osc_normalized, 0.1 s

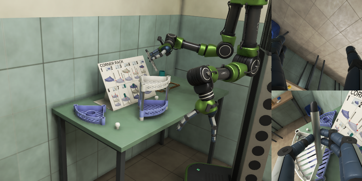R 526 -46 317, 58 67 -46, 65 -72 -23, 10, tips 0 -12 144, 12 14 146, -12 14 146. L 245 489 148, 22 24 -94, -97 -8 -24, 126, tips 0 75 145, 12 -74 147, -12 -74 147. Base. Camera 314 1475 660, 18 -92 -34, -98 -21 5

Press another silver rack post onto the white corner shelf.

[0.011, 0.153, 0.021, 0.052, -0.096, 0.101, 1.00, 0.000, 0.000, 0.000, 0.000, 0.000, 0.000, 0.000, 0.000, 0.000, 0.000, 0.000, 0.000, 0.000, 0.000, 0.000, -1.00, 0.000, 0.000, 0.000, 0.000, 0.000, 0.000, 0.000, 0.000, 0.000, 0.000, 0.000, 0.000]
